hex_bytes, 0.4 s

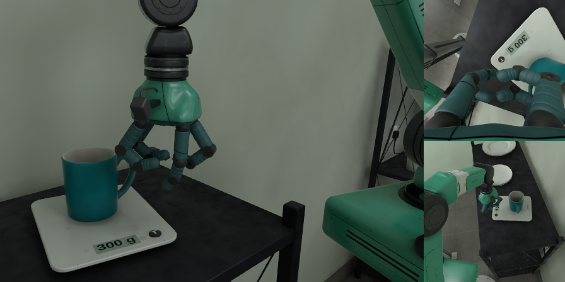R -60 216 519, 0 100 0, -97 0 25, 0, tips 0 -1 147, 18 12 109, -18 11 108, -18 -11 108. Camera 1373, 1 28 96, 100 -3 0

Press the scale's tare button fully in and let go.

84071F604800800800FFF80380C803800800800800800800800800800
